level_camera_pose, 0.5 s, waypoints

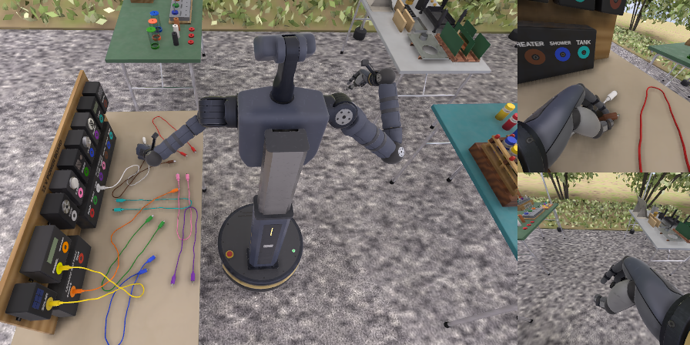R 486 940 1164, -51 85 15, 27 0 96, 13, tips 15 27 124, 16 67 126, 6 43 74, -10 40 66, -22 39 60. L -482 1265 1003, 14 71 69, 98 1 -20, 3, tips 17 -32 124, 18 -57 126, 7 -44 69, -10 -41 61, -21 -40 55. Base. Camera 2057, 5 82 56, 100 -6 0
R621735541449585515527500596013t500500500i500500500m500500500r500500500l500500500 L380816501514571569598501480003t500500500i500500500m500500500r500500500l500500500 B500500500

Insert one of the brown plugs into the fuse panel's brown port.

Ri500500499 L379807500510571570599500485000t500491497i500509497m500499495r500499496l500498496
